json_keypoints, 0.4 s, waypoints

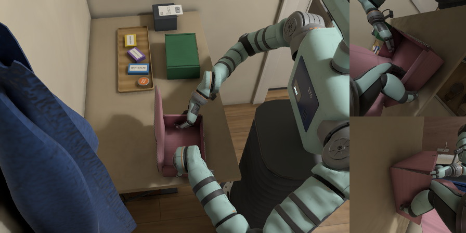R 446 -108 887, 73 -9 -68, 4 100 -8, 4, tips 12 30 104, 17 46 104, 4 46 104. L 449 95 891, 21 19 -96, -7 98 18, 31, tips 13 -20 104, 18 -65 105, 3 -64 105. Base. Camera 457 596 1881, 0 -59 -80, -100 1 -1
{"right": {"points": [359.1, -97.5, 969.3, 445.8, -119.7, 888.5, 446.8, -95.8, 886.5], "thumb": [11.9, 29.5, 103.6], "index": [17.1, 45.9, 103.7], "middle": [3.7, 46.4, 103.7]}, "left": {"points": [424.4, 72.5, 1006.4, 447.5, 120.4, 895.8, 450.9, 69.9, 886.6], "thumb": [12.9, -20.5, 104.2], "index": [17.8, -64.7, 105.0], "middle": [3.4, -64.4, 104.6]}, "base": [0.0, 0.0, 0.000]}

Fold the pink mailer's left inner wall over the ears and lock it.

{"right": {"points": [360.1, -98.9, 962.9, 448.1, -118.8, 883.2, 448.9, -98.9, 881.6], "thumb": [15.6, 52.2, 93.3], "index": [16.7, 33.7, 98.1], "middle": [4.0, 42.8, 101.2]}, "left": {"points": [425.6, 69.1, 1003.1, 448.7, 115.4, 892.8, 451.5, 73.6, 884.1], "thumb": [12.9, -24.6, 103.5], "index": [17.8, -59.3, 105.0], "middle": [3.4, -60.4, 104.5]}, "base": [0.6, 0.7, -0.001]}
